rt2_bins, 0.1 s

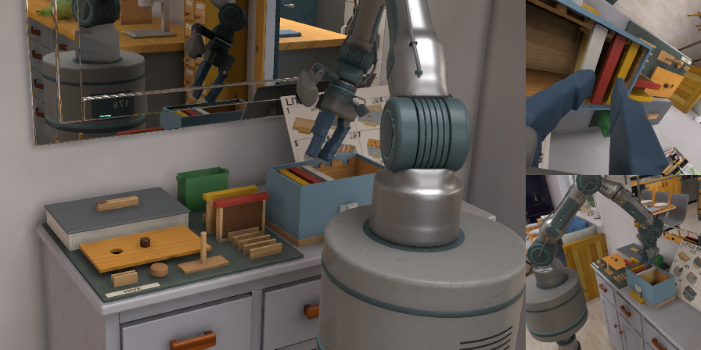R 526 -128 193, -5 46 -89, -8 88 46, 27. Base. Camera -911 869 748, 81 -48 -33, -50 -86 3

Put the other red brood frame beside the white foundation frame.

0 128 135 129 128 128 143 179 128 128 128
